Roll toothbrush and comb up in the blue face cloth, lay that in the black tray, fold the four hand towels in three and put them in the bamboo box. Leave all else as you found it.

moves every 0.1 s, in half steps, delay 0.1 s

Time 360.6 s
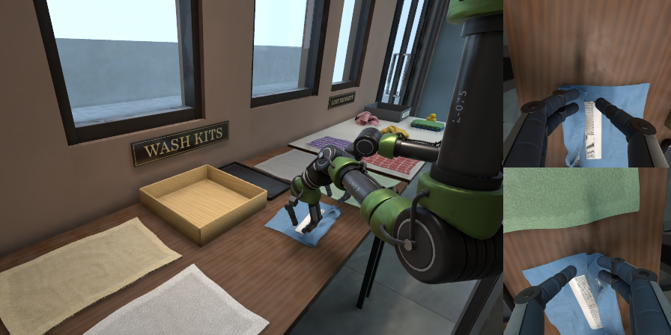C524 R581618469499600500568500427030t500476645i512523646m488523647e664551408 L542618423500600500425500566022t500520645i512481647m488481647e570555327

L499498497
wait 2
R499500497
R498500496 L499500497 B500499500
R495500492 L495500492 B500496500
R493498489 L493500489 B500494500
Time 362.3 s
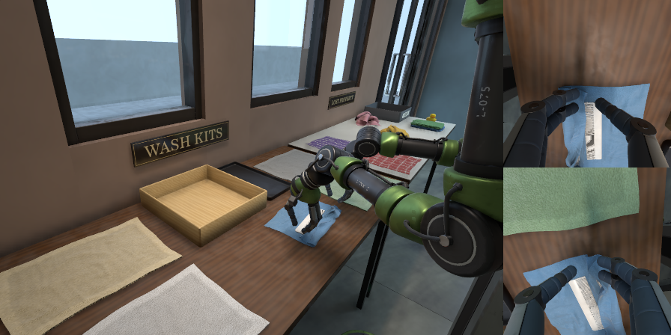C524 R581618470499600500568501427030t500476645i512523646m488523647e673552425 L542618423500600500425500566022t500520645i512481647m488481647e583554330

R482498475 L482500475 B500488500
R484498479 L484498479 B500490500
R485498482 L487498483 B500492500
R489500487 L489500487 B500495500
R493500491 B500497500
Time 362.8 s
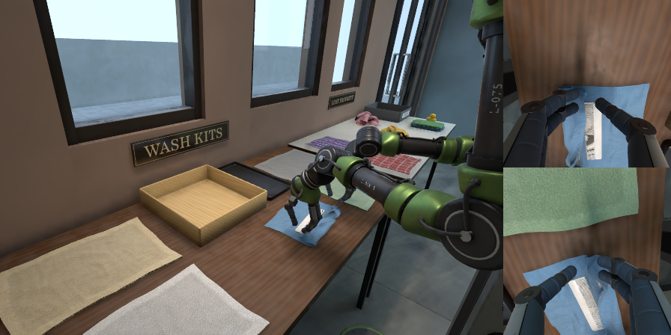C524 R581618470499600500568500427030t500476645i512523646m488523647e676553433 L542618423500600500425500566022t500520645i512481647m488481647e590553333

hold
hold
hold
hold
R501502498500498500500 L501502498500502500500
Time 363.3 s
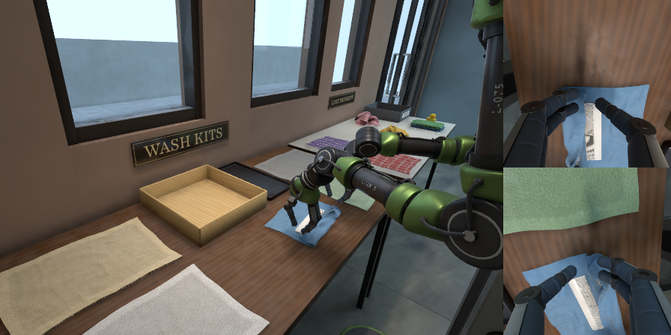C524 R581618469499600500568500427030t500476645i512523646m488523647e676553435 L542618423500600500425500566022t500520645i512481647m488481647e591553333

R501504498500494500500 L501504498500504500500
R501508498498490499500 L501508498498508499500
R500510500498486499500 L501510498498512499500
R500512500498484499500 L501512498498514499500
R500514500499482497500 L499512497498514499500
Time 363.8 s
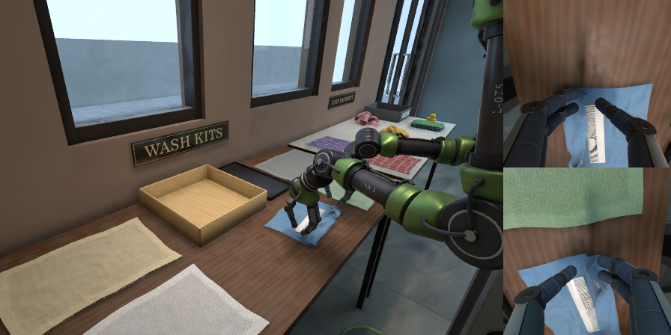C524 R581620469500600499573499431030t500476645i512523646m488523647e676553434 L542620423501600499428501570022t500520645i512481647m488481647e591553334

R499514497499480497500 L499514497499516497500
R499514497499480497500 L498514499499514497500
R501514498498486499500 L501516498500510500500
R501516498 L501514498500506500500
R501516498 L501516498
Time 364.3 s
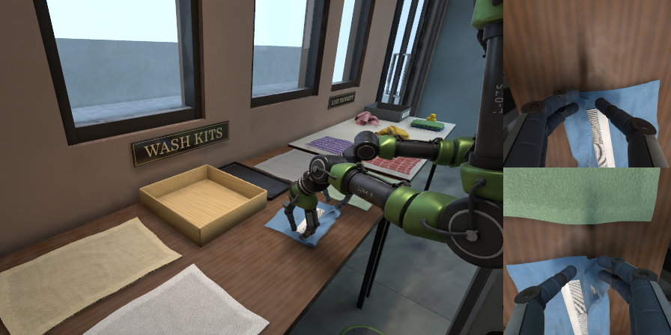C524 R581624469502600499581497442030t500476645i512523646m488523647e675553433 L542623422501600498436502577022t500520645i512481647m488481647e592553335

R501514498 L501514498
R500514500 L500514500
R500512500 L500512500
R500510500 L500510500
L501508498
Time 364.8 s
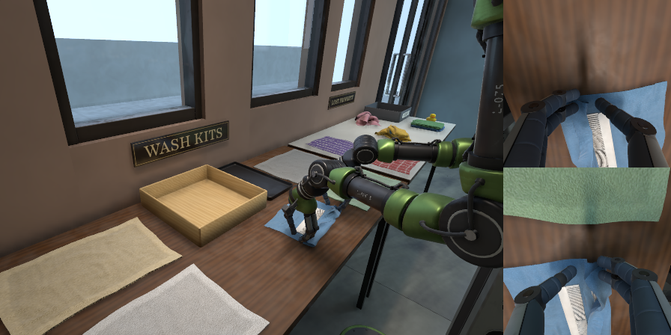C524 R580626469502600498581497442030t500476645i512523646m488523647e674553434 L541626422502600498436503577022t500520645i512481647m488481647e592553335

R503504499
hold
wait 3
R500500500
R500502500 L503502499
R501504498 L503504499
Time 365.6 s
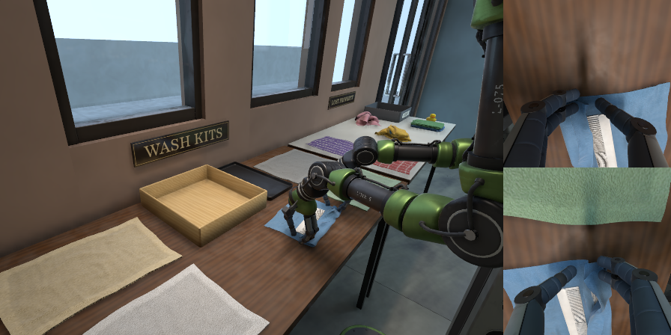C524 R581627469502600498581497442030t500476645i512523646m488523647e674553434 L541627422502600498436503577022t500520645i512481647m488481647e592554335

R501504498 L501506498
R501504498 L500506500
L500506500
hold
L501504498
